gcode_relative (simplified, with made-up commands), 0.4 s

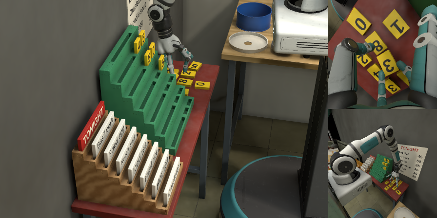R 520 -78 59, -26 9 -96, 94 -21 -27, 68, tips 0 -40 146, 104 -34 137, 27 34 146, -27 34 146, -103 -33 138. Base. Camera 287 1773 1191, 12 -81 -58, -99 -14 -1

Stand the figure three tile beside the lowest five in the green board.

G91 G1 X-22.3 Y18.9 Z66.4 A5.4 B-10.7 C0.3 S64.0
M100 (index) -3.2 1.6 2.6
M100 (little) 2.1 0.0 1.0
